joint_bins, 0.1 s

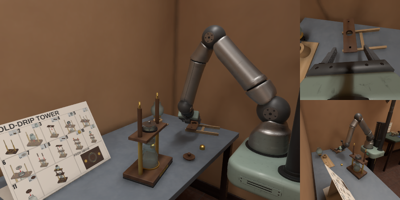R joints -1 38 -2 127 -94 47 -19, 481 -174 84, 22 -75 -63, -96 -28 0, 86. Torso joints 454. Base. Camera -89 929 550, 60 -75 -27, -78 -63 0

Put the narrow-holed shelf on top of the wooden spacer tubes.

129 129 127 127 126 127 129 200 128 128 128 128
